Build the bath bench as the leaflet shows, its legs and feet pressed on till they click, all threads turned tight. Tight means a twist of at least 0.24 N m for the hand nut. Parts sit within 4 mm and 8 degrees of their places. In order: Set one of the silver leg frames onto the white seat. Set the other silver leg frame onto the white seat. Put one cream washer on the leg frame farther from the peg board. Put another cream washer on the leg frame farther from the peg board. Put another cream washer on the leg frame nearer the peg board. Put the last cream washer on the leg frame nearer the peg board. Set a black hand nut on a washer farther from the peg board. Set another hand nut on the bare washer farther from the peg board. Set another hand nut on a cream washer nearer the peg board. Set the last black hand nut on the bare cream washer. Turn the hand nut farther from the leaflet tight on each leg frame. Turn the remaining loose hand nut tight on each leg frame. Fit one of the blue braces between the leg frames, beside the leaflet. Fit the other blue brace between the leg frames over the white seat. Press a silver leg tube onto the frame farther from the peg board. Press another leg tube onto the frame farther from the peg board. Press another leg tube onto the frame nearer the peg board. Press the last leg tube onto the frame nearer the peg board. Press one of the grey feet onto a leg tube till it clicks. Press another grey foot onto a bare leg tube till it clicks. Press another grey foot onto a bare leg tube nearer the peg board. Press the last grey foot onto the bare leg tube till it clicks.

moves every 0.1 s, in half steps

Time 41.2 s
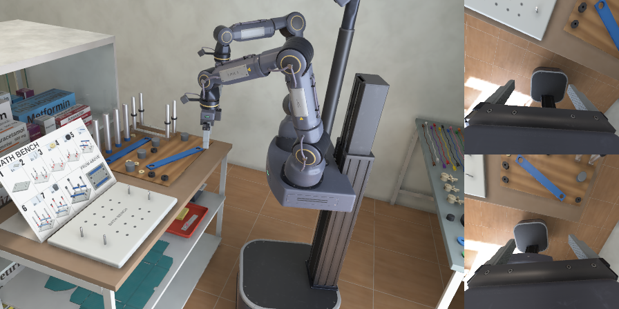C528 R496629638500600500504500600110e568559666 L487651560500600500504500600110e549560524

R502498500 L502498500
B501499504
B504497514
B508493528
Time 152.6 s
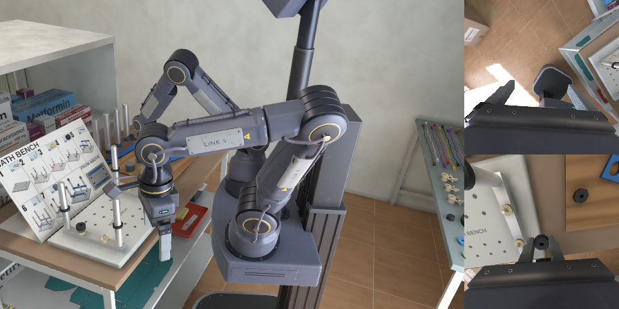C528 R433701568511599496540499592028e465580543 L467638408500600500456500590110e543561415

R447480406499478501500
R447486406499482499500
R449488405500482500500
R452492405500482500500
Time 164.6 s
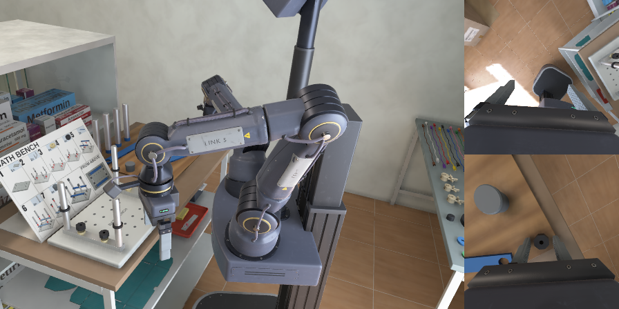C528 R482718694491599509572500570045e491621621 L467638409500600500456500590110e543561415

R501498499500500500460
hold
hold
R500496497500500500466
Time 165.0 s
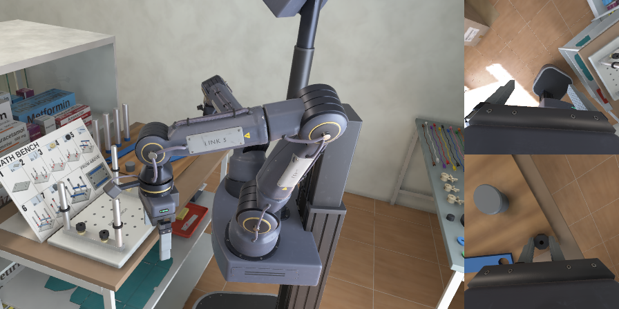C528 R482718694491599509572500570029e491621621 L467638409500600500456500590110e543561415

hold
hold
R501496499
R501480499
R497466494
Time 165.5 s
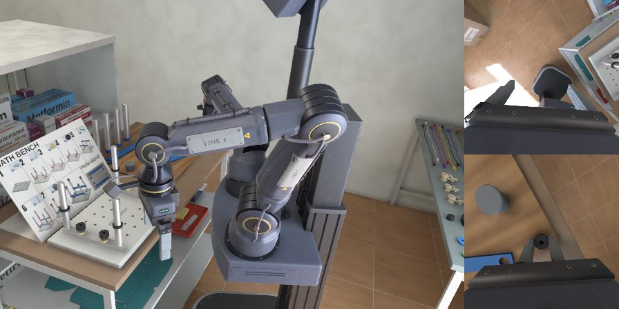C528 R482717694492599508572500570028e491620621 L467638409500600500456500590110e543561415

R482464467
R463474433500498500500e462438459
R449478408500496500500e454426444
R447480400500494500500e460430442
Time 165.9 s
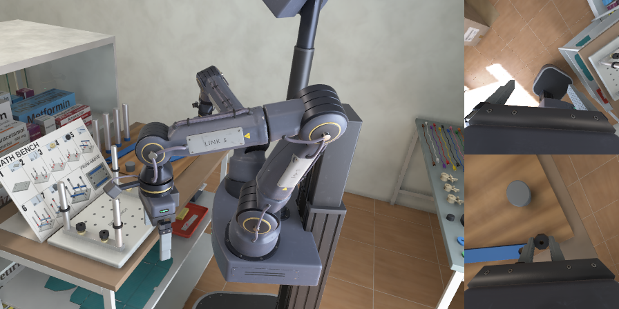C528 R475711683491599509571500571028e484608613 L467638409500600500456500590110e543561415

R445482398500490500500
R445484395500488500500
R445484395500484500500
R445484395499482499500
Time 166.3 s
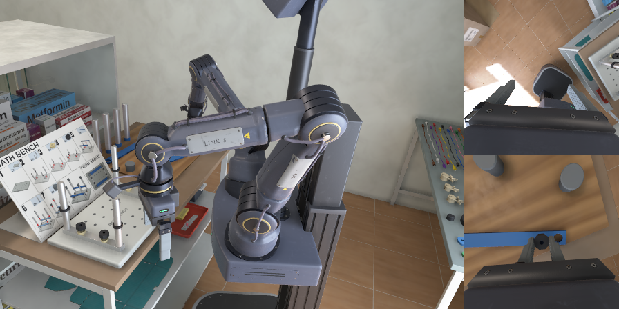C528 R463708661490599509564500577028e479595601 L467638409500600500456500590110e543561415

R447484398499478499500
R447484395499476501500
R449484393499474501500
R452486393500472500500
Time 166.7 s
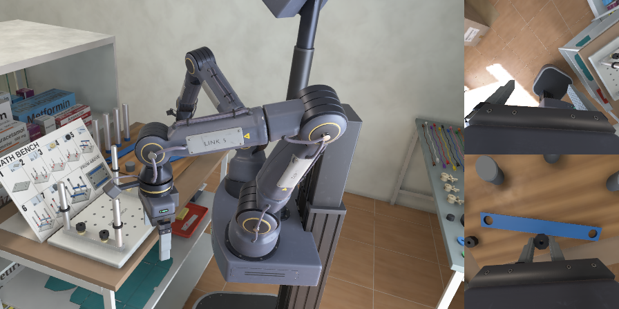C528 R452705640489599506551500586028e477586590 L467638409500600500456500590110e543561415

R452488393500474500500e484470443
R452488393500478500500
R450488392500480500500
R450488392499482499500
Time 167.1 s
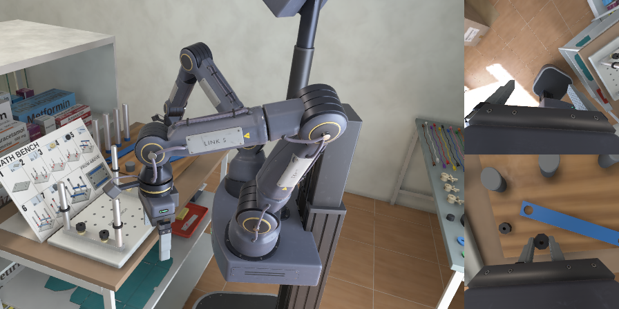C528 R441703618489599505535499594028e473580578 L467638409500600500456500590110e543561415

R450488392499484501500
R452488396499488501500
R450490395500490500500
R449490393500490500500
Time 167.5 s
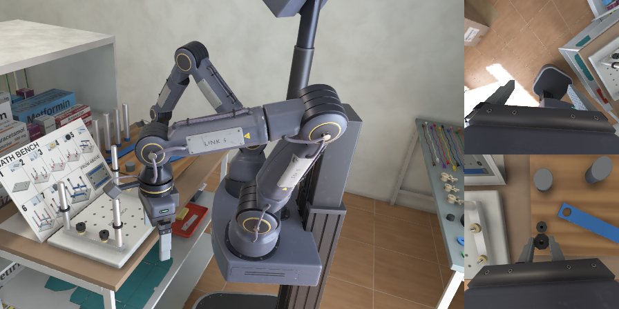C528 R431701596488599503526500596028e470577565 L467638409500600500456500590110e543561415

R449490393500492500500
R452490396500494500500e485504419
R452492399499494501500e485508419
R452494402499494501500e488510428
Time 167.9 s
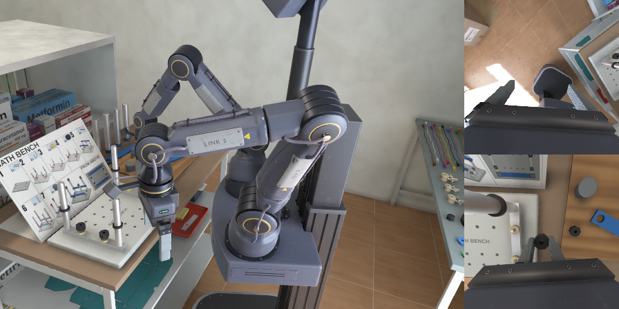C528 R420699574488599503521500598028e467578548 L467638408500600500456500590110e543561415

R460496419500494500500
R470500435500492500500
R483510463
R494518486
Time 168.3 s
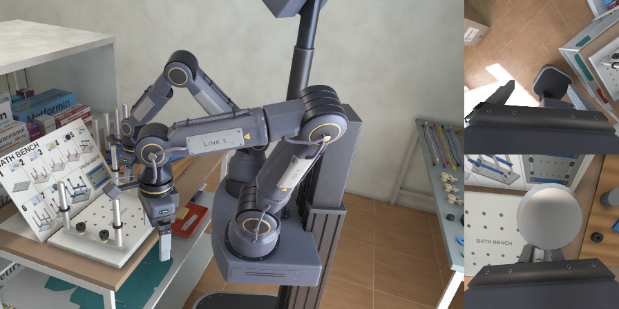C528 R413700560488599503517499599028e465580539 L467638408500600500456500590110e543561415

R500520500
R501514501
R503508503
hold
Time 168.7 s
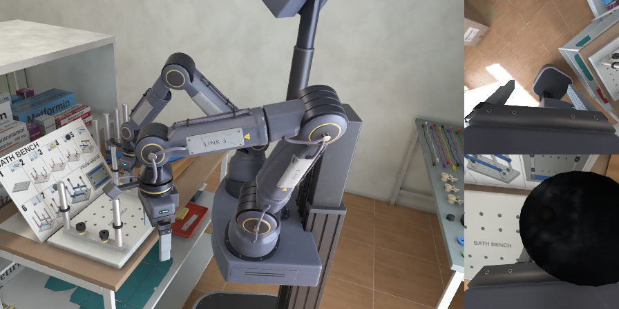C528 R413703560488599502517500599028e463582540 L467638408500600500456500590110e543561415

hold
hold
hold
hold
R501500501
hold
hold
R501498501
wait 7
R501500501
R501502501
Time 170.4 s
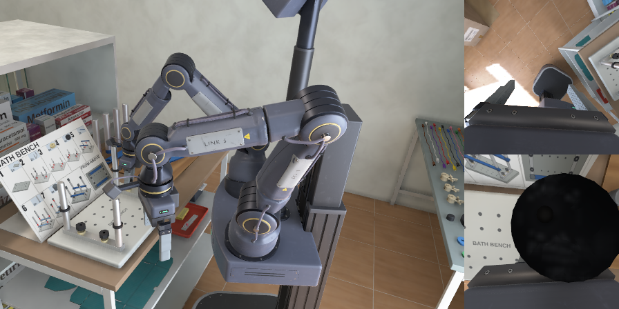C528 R413703561488599502517500599028e463582540 L467638408500600500456500590110e543561415

R500506500
R500508500
R501510501
R501510501
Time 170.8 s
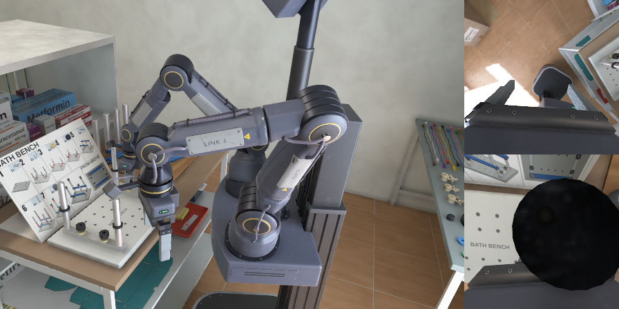C528 R413705561488599502517500599028e462583540 L467638408500600500456500590110e543561415

R503510500
R503508500
hold
R501500501
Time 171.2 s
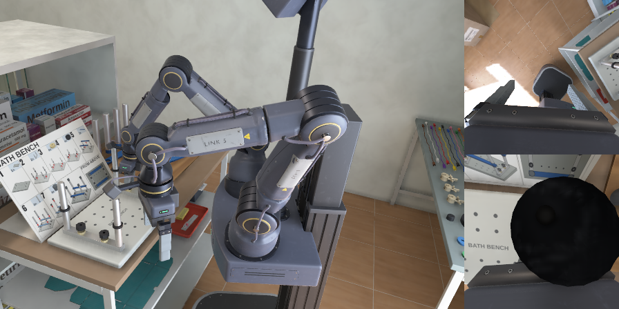C528 R413707560488599502517500599028e461584541 L467638408500600500456500590110e543561415

hold
hold
R500500500500500500517
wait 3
R501500501
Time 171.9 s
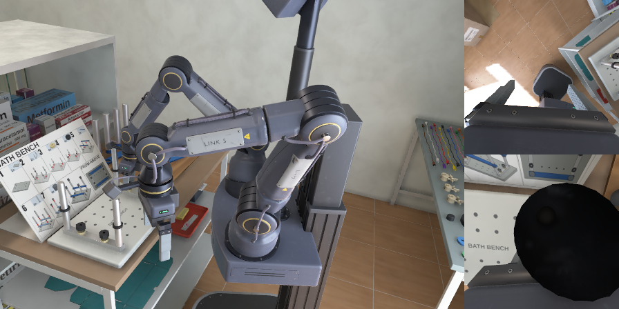C528 R413707560488599502517500599045e461585541 L467638408500600500456500590110e543561415

hold
R503488500
R503468500
R510458516499504499500
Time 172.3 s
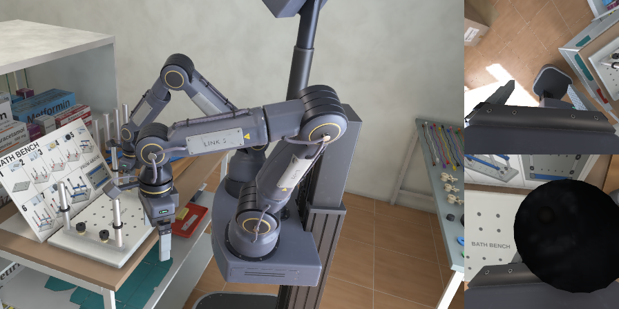C528 R413703561488599502517500599045e463583540 L467638408500600500456500590110e543561415

R524466547497514494500
R537480578496524490500
R543492598494530489500
R540500604493534487500e490512549
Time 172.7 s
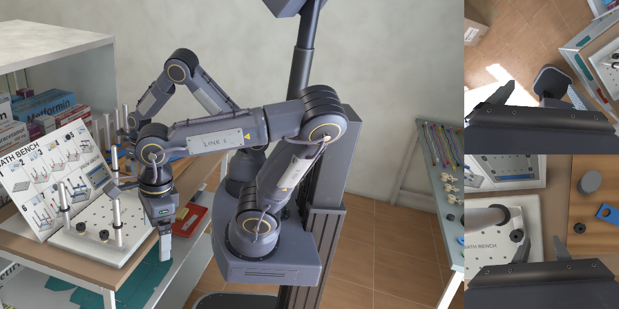C528 R421700577495600500534501594045e465580547 L467638408500600500456500590110e543561415

R534508598492534486500
R529514584493534484500
R523518570494536486500
R519520554494534486500
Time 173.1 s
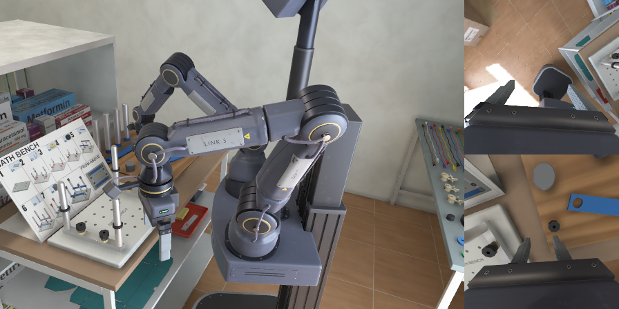C528 R426703593505600495557501582045e460586557 L467638409500600500456500590110e543561415

R517518543494528489500
R514516531496520493500
R511514523499512496500
R508510514
